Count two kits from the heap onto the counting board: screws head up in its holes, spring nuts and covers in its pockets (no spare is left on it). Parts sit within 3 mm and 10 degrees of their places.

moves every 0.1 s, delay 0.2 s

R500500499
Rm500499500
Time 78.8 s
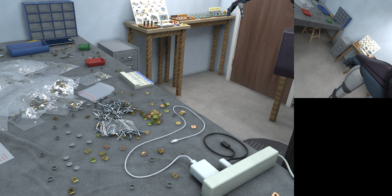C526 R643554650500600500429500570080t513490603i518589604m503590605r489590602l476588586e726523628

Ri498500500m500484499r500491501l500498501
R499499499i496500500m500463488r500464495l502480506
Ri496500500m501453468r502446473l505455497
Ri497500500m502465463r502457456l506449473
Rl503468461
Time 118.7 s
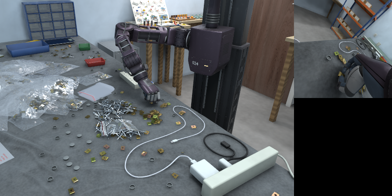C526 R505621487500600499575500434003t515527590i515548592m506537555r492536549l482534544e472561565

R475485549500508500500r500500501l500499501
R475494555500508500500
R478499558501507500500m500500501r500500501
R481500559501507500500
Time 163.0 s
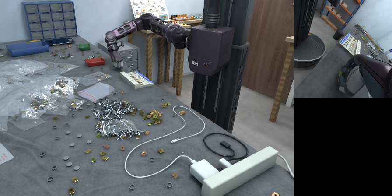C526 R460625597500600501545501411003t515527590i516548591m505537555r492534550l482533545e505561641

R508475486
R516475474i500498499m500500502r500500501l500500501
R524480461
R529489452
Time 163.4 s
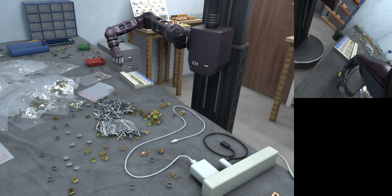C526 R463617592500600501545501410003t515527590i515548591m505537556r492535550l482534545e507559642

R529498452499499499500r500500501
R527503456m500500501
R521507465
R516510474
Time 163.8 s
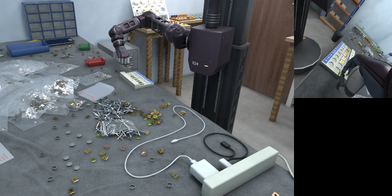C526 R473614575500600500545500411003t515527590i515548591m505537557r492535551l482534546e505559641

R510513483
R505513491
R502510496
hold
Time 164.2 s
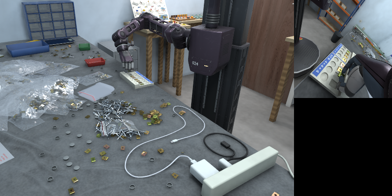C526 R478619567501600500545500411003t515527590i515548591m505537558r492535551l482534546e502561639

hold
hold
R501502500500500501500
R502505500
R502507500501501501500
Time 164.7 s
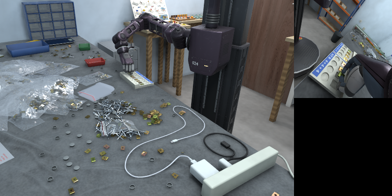C526 R478620567500600500545500411003t515527590i515548591m505537558r492535551l482534546e502561639

R502507500
hold
hold
hold
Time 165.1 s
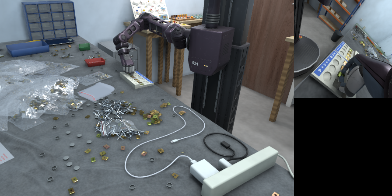C526 R478623568499600501545501411003t514527590i515548591m505537558r492535551l482534546e502561639

Rt500501500i500499500
hold
Rt500499500i500501500
R500499499t500496500i500503500
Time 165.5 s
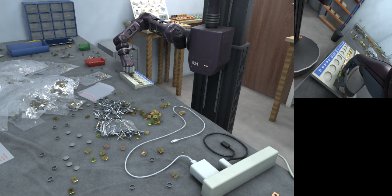C526 R478623568500600501545501411003t514527590i515548592m505537558r492535551l482534546e502561639

Ri500504500
Rt500498500i499505500m500500502r500500502l500500501
Rm500500503r500499503l500499502
Rm500500503l501499502
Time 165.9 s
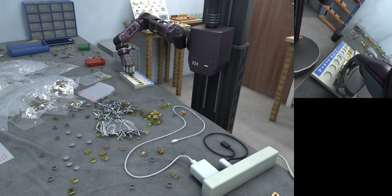C526 R478622568500600501545501411008t514524590i515552592m505537558r492535551l482534546e502561639

Rm500500503r500499502l501499502
R501499499r500500502
R501498499l500500501
R501496500499500500500l500500501
R500493500
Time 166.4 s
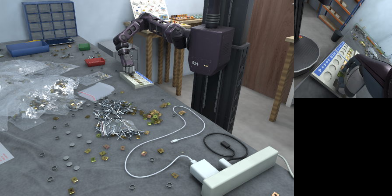C526 R478622568500600501545501411009t514524590i515554592m505537562r492534555l483532549e502561639

R500488500
R500482499
R501478499
R501477499
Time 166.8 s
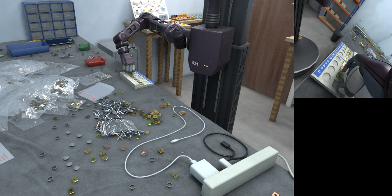C526 R478619568500600500545500411009t514524590i515554592m505537562r492534556l482532550e503560640

R501484499
R500493499
hold
hold
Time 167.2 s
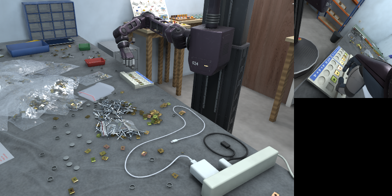C526 R478612568499600500545500411009t514524590i515554592m505537562r492534556l482532550e504559640

hold
B501502500
B504507499
B509515497
B514524495
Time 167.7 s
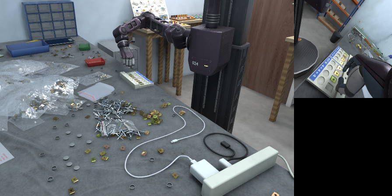C526 R478612567500600499545500410009t514524590i515554592m505537562r492534556l482532550e504559639

B518532493
B522539492
B526545491
B530551490
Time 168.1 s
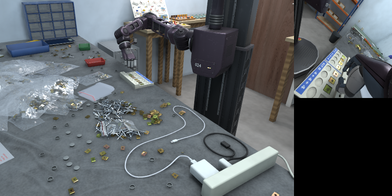C526 R482612557500600500543500410009t514524590i515554592m505537562r492534556l482532550e510559627

B532555489
B534558488
B535561487
B536562487
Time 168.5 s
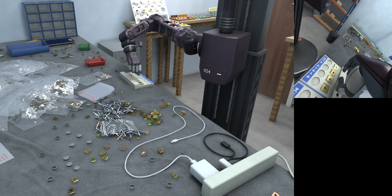C526 R490612537500600500541500409009t514524590i515554592m505537562r492534556l482532550e520559605

B537563487
B537562487
B535561488
B533558488
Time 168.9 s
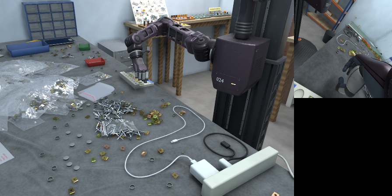C526 R499612509500600500537500407009t514524590i515554592m505537562r492534556l482532550e531559579

B531554489
B529549490
B525543491
B521537492
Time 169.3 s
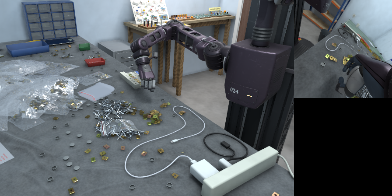C526 R504612489499600500534500406009t514524590i515554592m505537562r492534556l482532550e539559556

B517529494
B513522496
B508513497
hold
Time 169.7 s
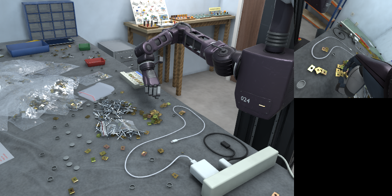C526 R508612475499600500532500405009t514524590i515554592m505537562r492534556l482532550e544559543

hold
hold
hold
hold
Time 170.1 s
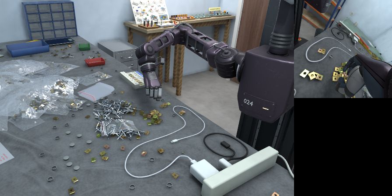C526 R508612474500600500532500405009t514524590i515554592m505537562r492534556l482532550e544559542

hold
hold
R495500492500505500500t500496500i500504500
R488500484500509500500
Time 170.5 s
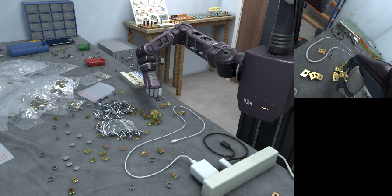C526 R508612473500600500532500405009t514524590i515554592m505537562r492534556l482532550e544559542

R479500472500512500500
R474500463500512500500
R470500454500513500500
R470500449500513500500
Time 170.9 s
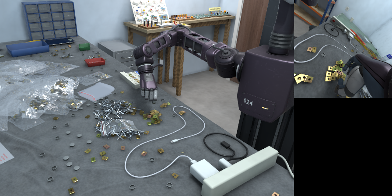C526 R502612465500600500519500402014t514521590i514558592m505537562r492534556l482532550e536563538

R471500444500513500500
R474500443500512501500
R478499441500513501500
R482499440500513501500
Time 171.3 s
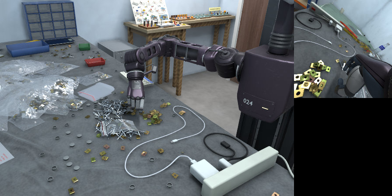C526 R489612443500600500501500400014t514520590i514558592m505537562r492534556l482532550e521574525

R486499439500513501500
R491500438500512501500e475515446
R496500438500513501500e479509446
R501499437500513501500
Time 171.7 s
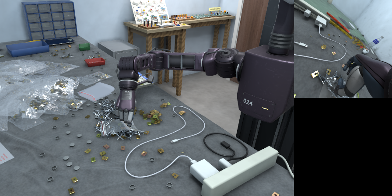C526 R484612423501600500486500401014t514520590i514558592m505537562r492534556l482532550e509584506

R506499439500513501500
R510499439500512501500e490500447
R515500440500512501500e493494447
R519499441500512501500e496488448
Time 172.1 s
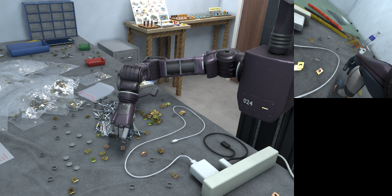C526 R485612397501600500468501405014t514520590i514558592m505537562r492534556l482532550e503586485

R524499442500513501500e499485446
R526499444500513501500e502481449
R528500448499513501500e506481448
R528501452499513501500e509480452
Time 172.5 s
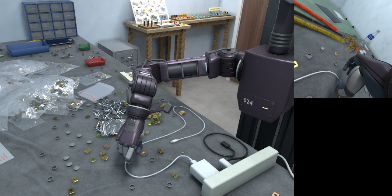C526 R492612378500600501455501411014t514520590i514558592m505537562r492534556l482532550e502580465

R526503461499513500500e510481459
R521506471500512500500e510485467
R514506482500512500500e508488477
R509508489500512501500
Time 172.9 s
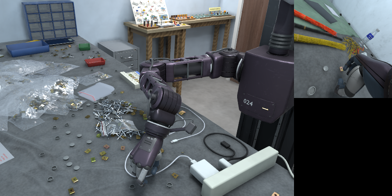C526 R501614361500600501439501421014t514520590i514558592m505537562r492534556l482532550e505573449

R505507495499508501500
hold
hold
R501499500500500500500
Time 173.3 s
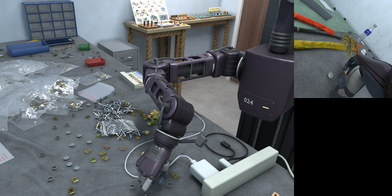C526 R503616359500600500432500427014t514520590i514558592m505537562r492534556l482532550e507572444

R502499500
R503502499
R504507498e501498496
R506513496501500500500e502500495
R507517495
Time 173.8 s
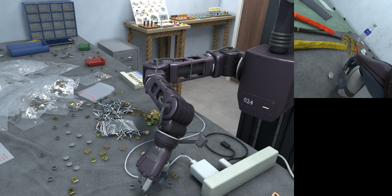C526 R503618359500600500432500427014t514520590i514558592m505537562r492534556l482532550e507572444

R507517495
R506514496
R505511497
R504509498
